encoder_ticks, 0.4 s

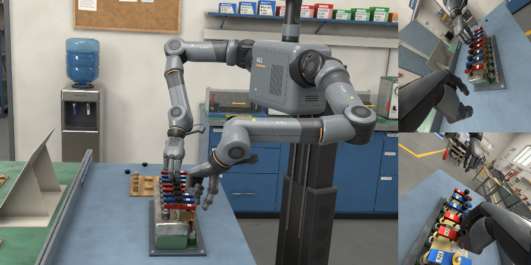R joints 80 56 -120 114 11 -20 78, 465 -35 181, 0 0 -100, 58 82 0, 18, tips 16 31 123, 25 65 124, 6 65 124, -13 40 64. L joints 15 65 -24 103 90 -58 -60, 538 299 217, 17 4 -98, -25 97 0, 13, tips 16 -26 123, 25 -67 125, 6 -43 74, -13 -40 67. Torso joints 890. Base. Camera 1128 1417 719, -44 -87 -23, -89 45 5
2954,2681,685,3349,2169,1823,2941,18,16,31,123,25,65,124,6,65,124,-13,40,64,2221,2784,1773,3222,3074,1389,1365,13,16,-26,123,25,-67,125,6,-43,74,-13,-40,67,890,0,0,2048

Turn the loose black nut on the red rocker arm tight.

2820,2614,818,3415,2198,1336,3271,3,18,41,120,24,58,123,6,60,122,-13,40,59,2222,2782,1771,3220,3072,1389,1365,13,16,-26,123,25,-67,125,6,-43,74,-13,-40,66,891,0,0,2048
